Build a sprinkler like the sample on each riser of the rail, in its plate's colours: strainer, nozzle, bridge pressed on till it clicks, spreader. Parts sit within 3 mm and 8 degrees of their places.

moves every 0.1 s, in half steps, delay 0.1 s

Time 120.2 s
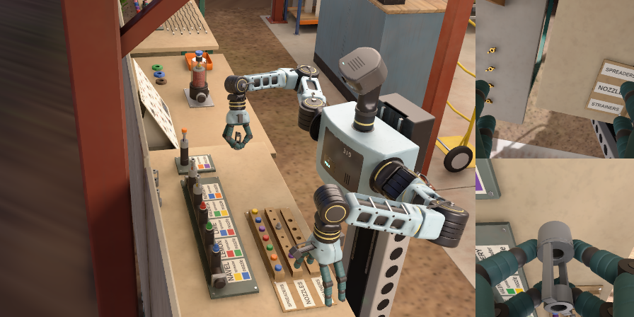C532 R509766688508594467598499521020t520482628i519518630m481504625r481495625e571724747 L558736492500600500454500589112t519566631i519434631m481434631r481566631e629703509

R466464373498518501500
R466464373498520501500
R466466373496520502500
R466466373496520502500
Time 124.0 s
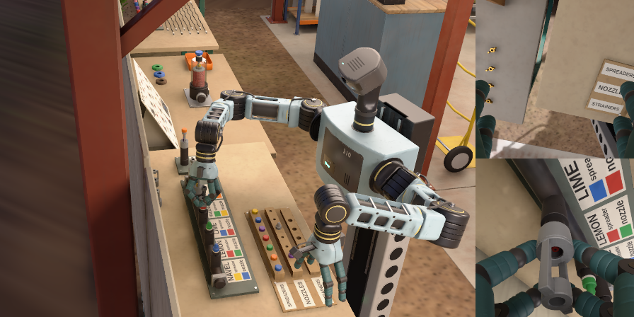C532 R482765599494594468597497475018t519482628i519517629m481504625r481495625e504726690 L558736492500600500454500589112t519566631i519434631m481434631r481566631e629704509

R501534502
R500540509t500536476i500453455
R499546521t501530479i500460461m500461460r500539460
R499538528t501526482i500467469r500540460
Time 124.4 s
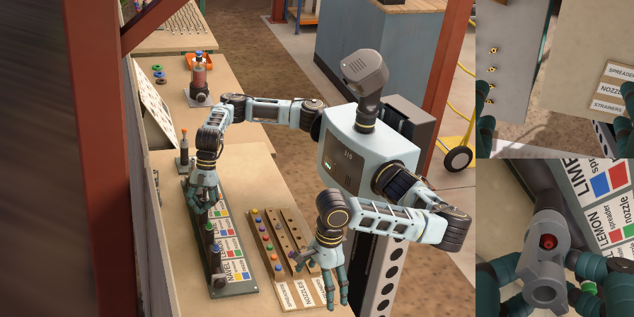C532 R483769595494594467597498476000t518494624i519500621m481504625r481495625e503727689 L559737490500600501453499589112t519566631i519434631m481434631r481566631e630703509

R499532530
Rt501492507i500512510m500506506r500494505
Rt501493506r500495505
Rt501489505i500510509m500504504r500497504
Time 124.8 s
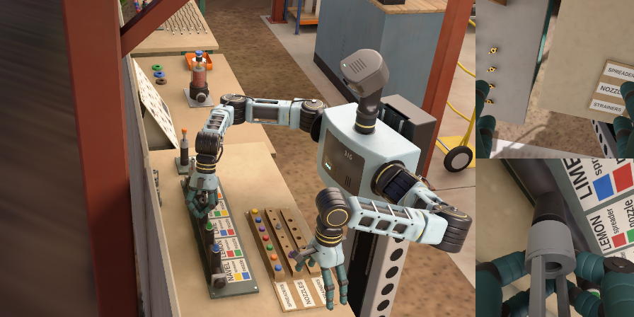C532 R482771595494594468597498476000t518491628i519498622m481506628r481493628e504728689 L558737491500600501454500589112t519566631i519434631m481434631r481566631e629703509

Rt500494502m500499502r500501502
Ri500508507m500496501r500503501
Ri500507506r500504500
Ri500507507r500504500
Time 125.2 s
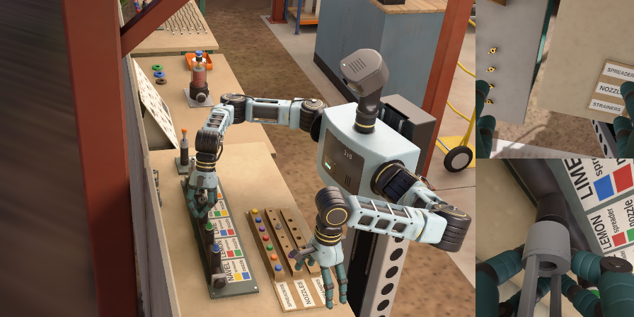C532 R482770596494594467597498476000t518484631i519498625m481506632r481492631e504728690 L558736491500600501454500589112t519566631i519434631m481434631r481566631e629703509

hold
Ri500507506
Rt500510496i500499500m500484492r500516492
Rt500526486i500478484m500462471r500537472
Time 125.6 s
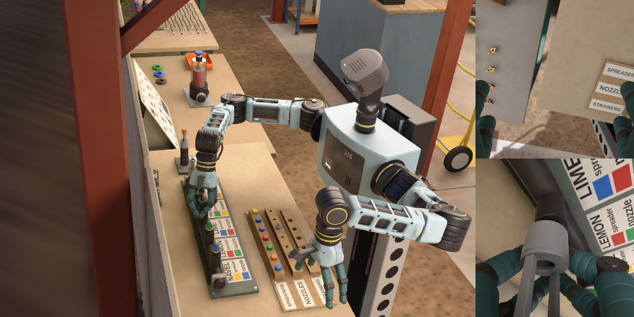C532 R482770596494594467597498476000t518484631i519497626m481506632r481493632e504728690 L558736491500600500454500589112t519566631i519434631m481434631r481566631e629703509

R499524525t500537474i500465463m500452446r500548447
R498518521t501534473i500464458m500452439r500548440
R498512517t502530476m500452439
R497508511i500465459m500452440
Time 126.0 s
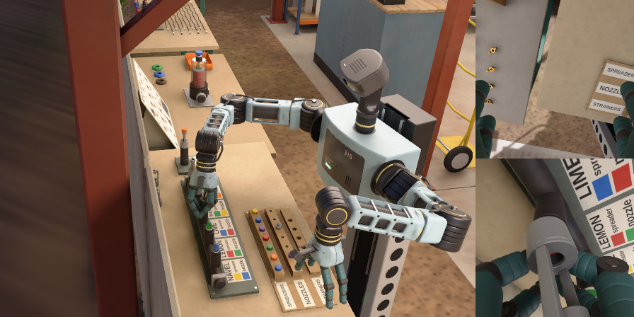C532 R483770595494594467597497476000t517493627i519496624m481504631r481496631e504728690 L558736491500600500454500589112t519566631i519434631m481434631r481566631e629703509

R496502506i500465460m500453441r500547442
R496500502t501520486i500475478m500461462r500538463
R497496499t501497500i500506501m500490490r500510491
R497494499t501479503i500532507m500523500r500477500
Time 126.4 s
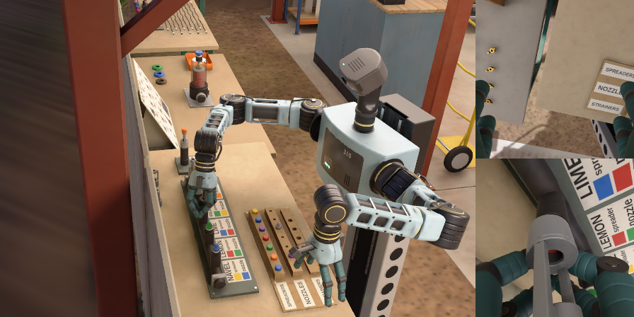C532 R482770595495594468597497475000t518491628i519496624m481504631r481495631e503728688 L558736492500600500454500589112t519566631i519434631m481434631r481566631e629703509

R498492496t501479503i500535508m500526501r500474501
R501494497t500482503i500534506m500524502
R502494499i500518502
R503492501i500506500
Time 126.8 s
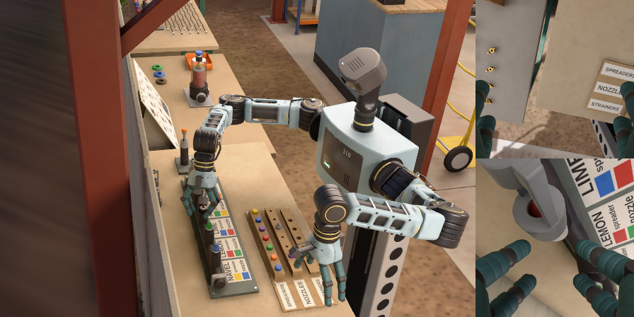C532 R481769595495595468597497475043t519470631i519529631m481528631r481472631e503728686 L558736492500600500454500589112t519566631i519434631m481434631r481566631e629704509

R502492504
R501490506i500499500
R502490508i500499500
R503490510
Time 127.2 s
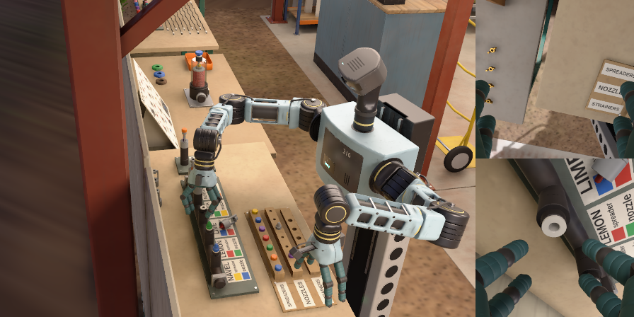C532 R482768595495594468597497475047t518469631i519532631m481531631r481469631e503727686 L558736492500600500454500589112t519566631i519434631m481434631r481566631e629704509

R503492510
R502492512
R503492514
R503494519
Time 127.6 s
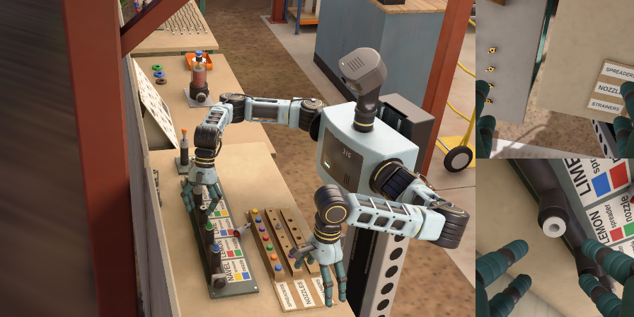C532 R482766596495594468597497475046t518469631i519531631m481531631r481469631e503727687 L558736492500600500454500589112t519566631i519434631m481434631r481566631e629704509

R505496518
R503498514
hold
hold
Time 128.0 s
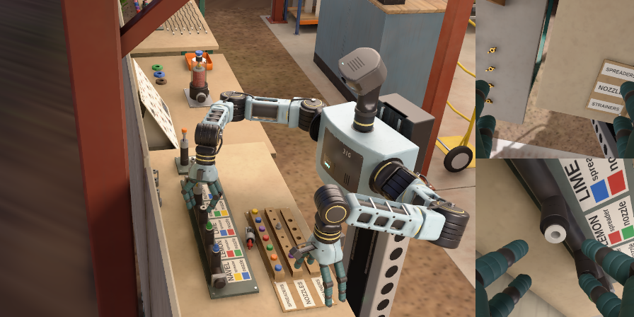C532 R482766598495594468597497475046t518469631i519531631m481531631r481469631e504727690 L558736492500600500454500589112t519566631i519434631m481434631r481566631e629704509

hold
hold
R521492505505492502500t500494500i500505500m500506500r500494500
R538486508511486503500t500491500i500509500m500509500r500491500e500480491
R559488510515476503500i500508500
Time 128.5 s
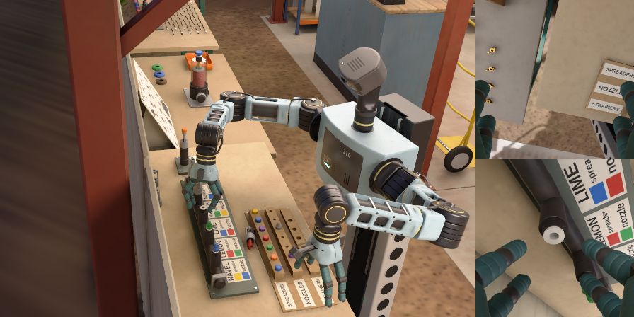C532 R484765599495595469597498477051t518466631i519533631m481534631r481467631e504726690 L558736492500600500454500589112t519566631i519434631m481434631r481566631e629704509

R570498513521472501500r500495500
R577508514522468500500
R574516513524466499500
R574522513524464499500
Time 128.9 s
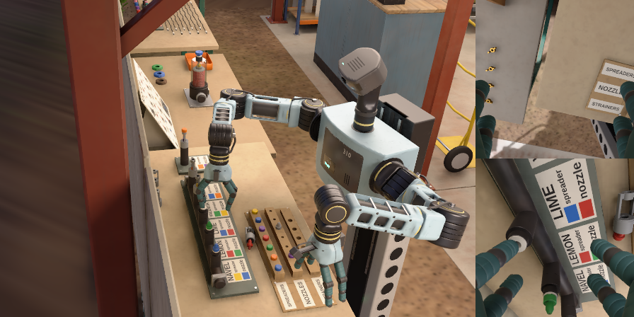C532 R495765601498598479600501493063t518460631i519540631m481540631r481461631e503723688 L558736492500600500454500589112t519566631i519434631m481434631r481566631e629704509

R570530513524464499500
R565542512523466502500
R555556510521468502500
R538562508517474502500
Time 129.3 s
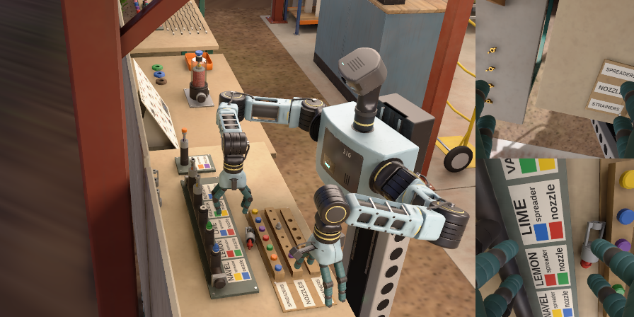C532 R507771603500600493599501514063t518460631i519540631m481540631r481460631e503724683 L558736492500600500454500589112t519566631i519434631m481434631r481566631e629704509

R521560505512482501500
R509540504
R502520504
hold
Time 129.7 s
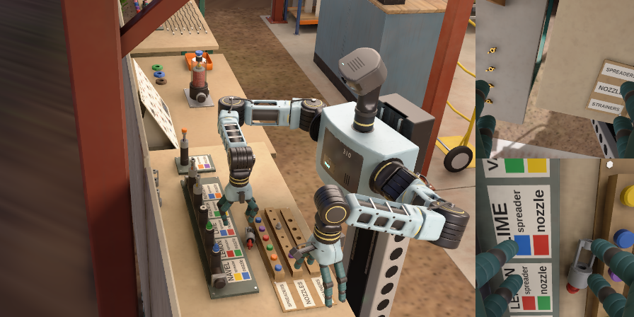C532 R510780603500600500597500524063t518460631i519540631m481540631r481460631e503727680 L558736492500600500454500589112t519566631i519434631m481434631r481566631e629704509

hold
hold
R500510504499500503500
R501520506498500505500
R503532505497500508500
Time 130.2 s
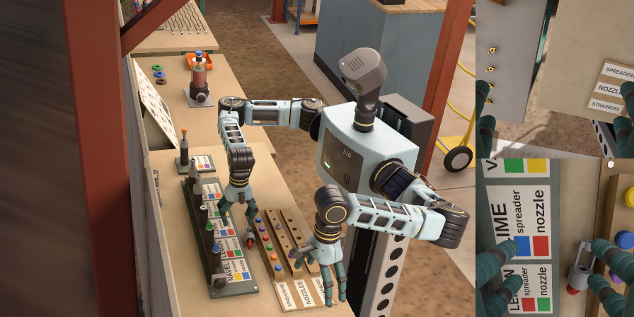C532 R510781603500600500597500524063t518460631i519540631m481540631r481460631e503727680 L558736492500600500454500589112t519566631i519434631m481434631r481566631e629704509

R503536505497500511500
R502538504
R502534504499500507500
R501528502499500503500
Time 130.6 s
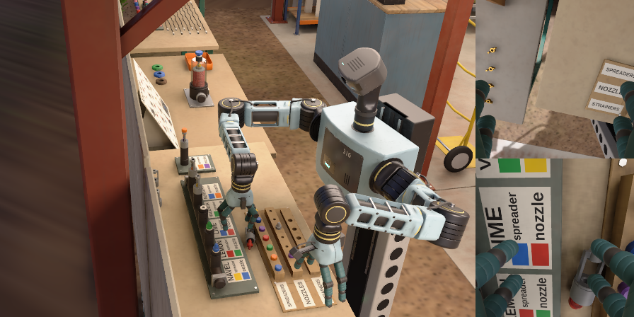C532 R510787604495600499597506524063t518460631i519540631m481540631r481460631e503729681 L558736492500600500454500589112t519566631i519434631m481434631r481566631e629704509

R501520502
R501512502
hold
hold
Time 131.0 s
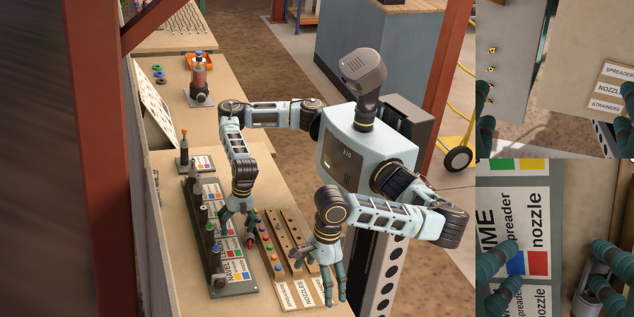C532 R510791604493600499597507524063t518460631i519540631m481540631r481460631e503731680 L558736492500600500454500589112t519566631i519434631m481434631r481566631e629704509

hold
R499500507
R497500515
R493500522
R490498528
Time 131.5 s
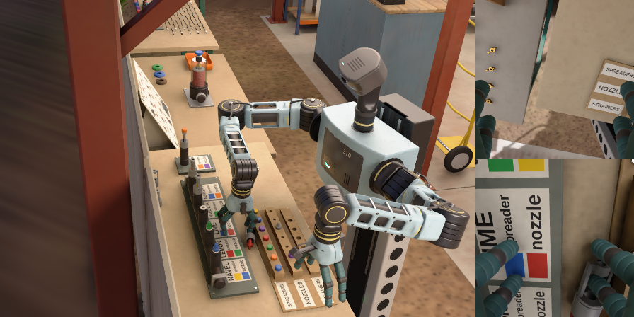C532 R510791604493600498597507524063t518460631i519540631m481540631r481460631e503731681 L558736492500600500454500589112t519566631i519434631m481434631r481566631e629704509

R487498531
R483498538
R483500545
R483500549
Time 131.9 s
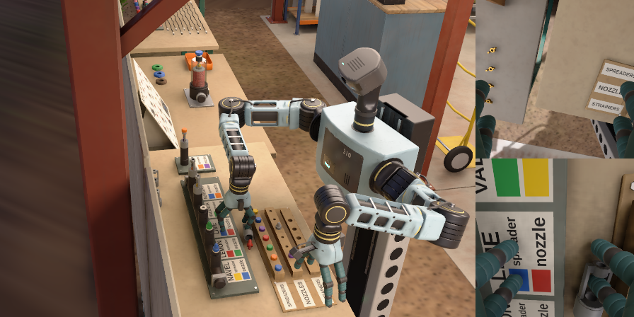C532 R508791609493600498597507524063t518460631i519540631m481540631r481460631e503731686 L558736492500600500454500589112t519566631i519434631m481434631r481566631e629704509

R483500554
R485498557
R486498559
R487498558
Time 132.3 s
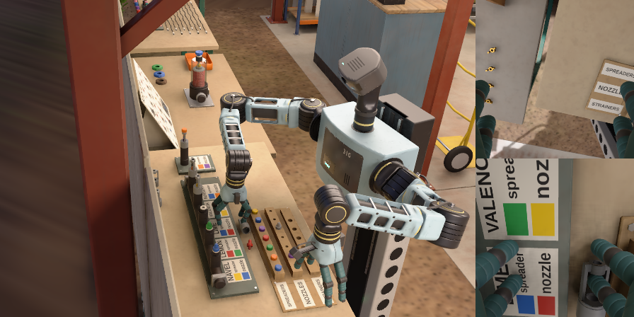C532 R505791618493600498597507524063t518460631i519540631m481540631r481460631e505731695 L558736492500600500454500589112t519566631i519434631m481434631r481566631e629704509

R487500558
R487500558
R487500558
R490500559e524492551
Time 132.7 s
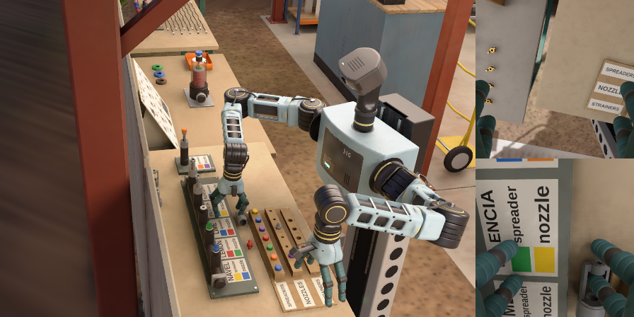C532 R503791628493600498597507524063t518460631i519540631m481540631r481460631e508731705 L558736492500600500454500589112t519566631i519434631m481434631r481566631e629704509

R493500560e526486550
R497498560e529490552
R500500561
R502498560
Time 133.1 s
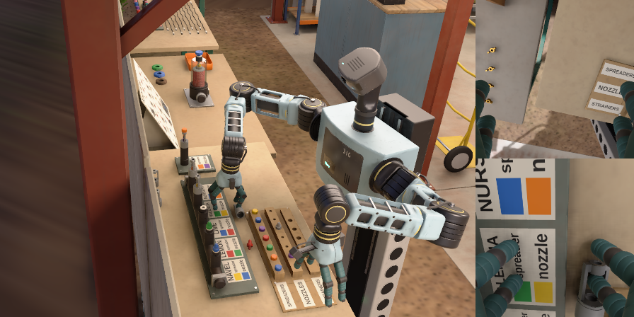C532 R501791637493600498597507524063t518460631i519540631m481540631r481460631e513729714 L558736492500600500454500589112t519566631i519434631m481434631r481566631e629704509

R501500558
R500500556
R497500551
R495500547
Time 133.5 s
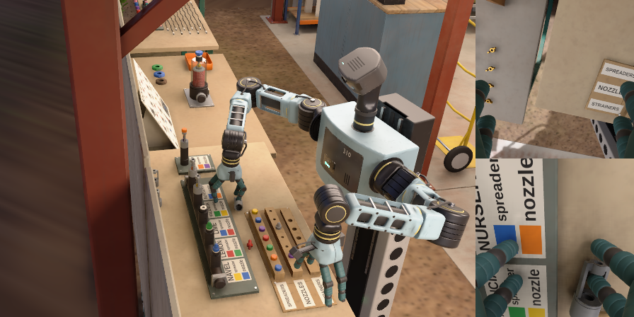C532 R501791647493600498597507524063t518460631i519540631m481540631r481460631e519728723 L558736492500600500454500589112t519566631i519434631m481434631r481566631e629704509

R493498539
R495498534
R495498525
R497498520
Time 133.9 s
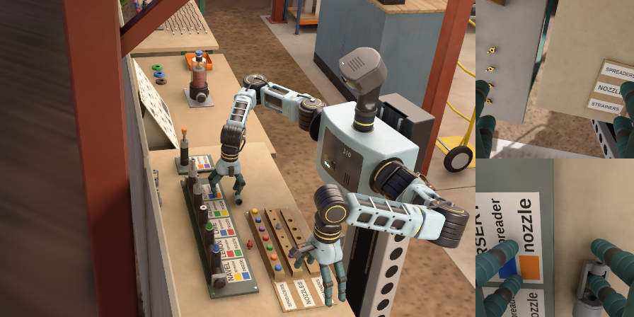C532 R500791654494600498597507524063t518460631i519540631m481540631r481460631e525728729 L558736492500600500454500589112t519566631i519434631m481434631r481566631e629703509

R498494510
R501488502
R504474498
R505464497t500506500i500494500m500494500r500506500
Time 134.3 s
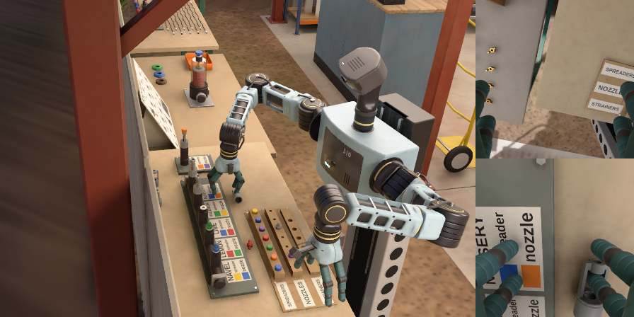C532 R499790657493600498597507524063t518460631i519540631m481540631r481460631e526728730 L558736492500600500454500589112t519566631i519434631m481434631r481566631e629703509

R517456494501500497500t500502500i500498500m500498500r500502500
R533458490503500492500t500513498i500480497m500480497r500520497
R555466481503500489500t500505500i500495500m500496500r500504500
R566478475503500489500t500505500i500495500m500495500r500505500
